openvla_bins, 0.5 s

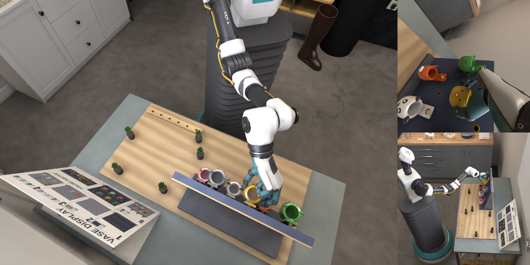R 163 177 671, -38 74 56, 75 60 -29, 47, tips 16 13 124, 24 76 125, 7 75 125, -10 43 56, -22 41 51. Base. Camera 914, -1 -50 -86

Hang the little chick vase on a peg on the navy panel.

127 131 129 128 128 128 85 128 128 128 128 128 128 128 128 128 128 128 128 128 128 128 128 128 128
